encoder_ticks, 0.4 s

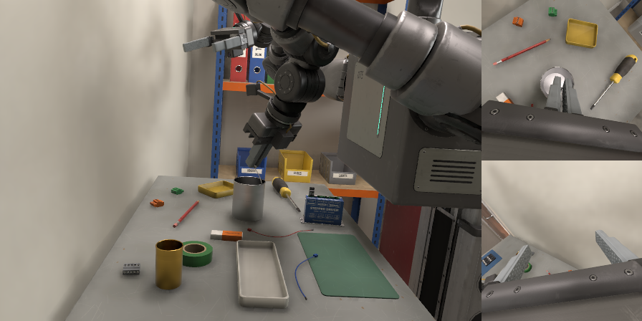R joints 98 67 -50 143 -60 -9 -45, 475 -220 368, 74 61 -29, 64 -77 -1, 110. L joints 115 -6 -94 137 -69 -21 3, 342 -75 129, 33 -43 -84, -79 -61 0, 5. Torso joints 661. Camera 408 795 325, -4 -97 -22, -100 3 6
3158,2815,1477,3672,1365,1946,1531,110,3354,1980,981,3611,1265,1809,2081,5,661

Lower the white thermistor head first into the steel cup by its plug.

3158,2816,1477,3672,1365,1946,1531,110,3354,1980,981,3611,1265,1809,2081,6,661
